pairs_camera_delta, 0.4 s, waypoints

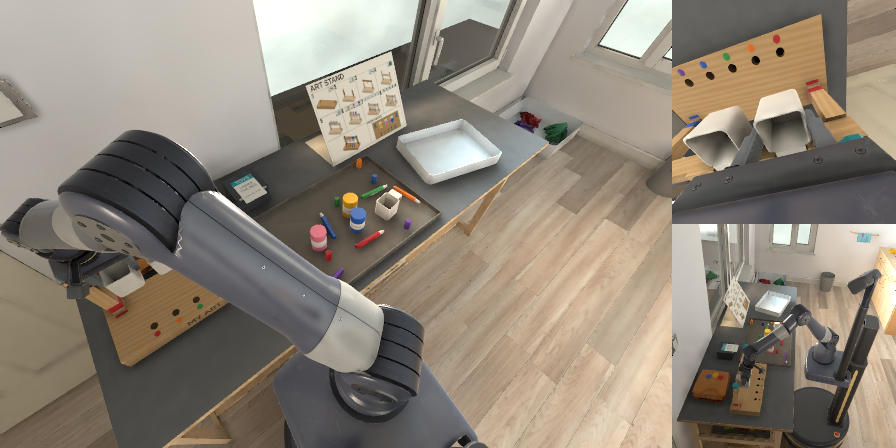R -484 111 649, -11 48 87, -78 51 -38, 57. Base. Camera 784, 0 -60 -80

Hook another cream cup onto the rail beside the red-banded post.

position x=+0 y=+0 z=+0 rotation rx=+0.0 ry=+0.4 rz=+0.4 grip=+15 | base forward=+0 left=+0 turn_left=+0.0
